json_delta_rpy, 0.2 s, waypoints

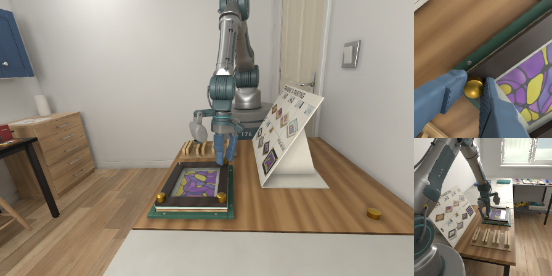R 581 -140 48, 6 -8 -100, 59 -80 10, 23. Base. Camera 1215 -95 352, -94 -13 -32, -11 99 -8

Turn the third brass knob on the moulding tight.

{"arm": {"position": {"x": -1.6, "y": -2.0, "z": 1.2}, "rotation": {"roll": 0.0, "pitch": 0.1, "yaw": -16.0}, "grip": 0.42}, "base": {"forward": 0.2, "left": 0.3, "turn_left": 0.0}}
